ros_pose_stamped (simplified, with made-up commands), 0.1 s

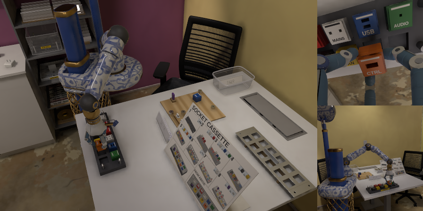R 152 -517 89, 0 2 -100, -19 -98 -2, 42, tips 0 -30 146, 26 15 146, -25 14 146. Base. Camera 578 -1228 962, -15 75 -64, 98 18 -2
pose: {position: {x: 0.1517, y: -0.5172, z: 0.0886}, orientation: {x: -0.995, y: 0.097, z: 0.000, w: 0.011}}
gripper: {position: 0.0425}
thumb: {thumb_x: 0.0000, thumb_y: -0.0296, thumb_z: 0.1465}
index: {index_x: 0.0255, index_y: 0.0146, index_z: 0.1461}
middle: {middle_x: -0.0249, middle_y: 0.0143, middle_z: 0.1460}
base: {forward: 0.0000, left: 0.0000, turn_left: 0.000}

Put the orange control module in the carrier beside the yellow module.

pose: {position: {x: 0.1517, y: -0.5184, z: 0.0713}, orientation: {x: -0.995, y: 0.103, z: -0.001, w: 0.008}}
gripper: {position: 0.0277}
thumb: {thumb_x: 0.0000, thumb_y: -0.0170, thumb_z: 0.1426}
index: {index_x: 0.0121, index_y: 0.0052, index_z: 0.1401}
middle: {middle_x: -0.0111, middle_y: 0.0061, middle_z: 0.1405}
base: {forward: 0.0001, left: 0.0000, turn_left: 0.000}
